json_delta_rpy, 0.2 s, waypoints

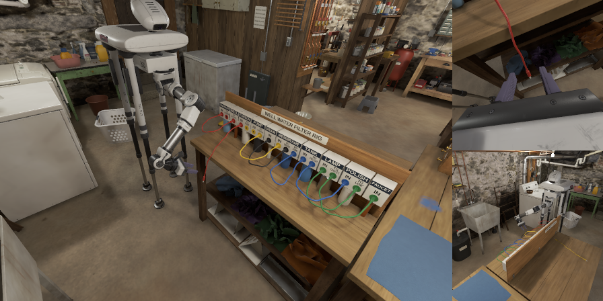R 706 -134 832, 17 82 -55, 98 -21 -1, 48. Base. Camera 1478 -625 1625, -58 56 -59, 67 74 4

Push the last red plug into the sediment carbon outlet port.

{"arm": {"position": {"x": -2.3, "y": 9.0, "z": -48.5}, "rotation": {"roll": 2.8, "pitch": -0.6, "yaw": 9.0}}}
